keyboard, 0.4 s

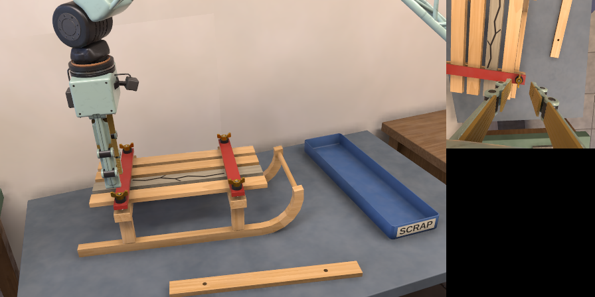R -280 520 890, 0 100 0, 13 0 -99, 48. Base. Camera 764, -3 47 88, 100 5 0

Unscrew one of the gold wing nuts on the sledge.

> d2 f28 w5
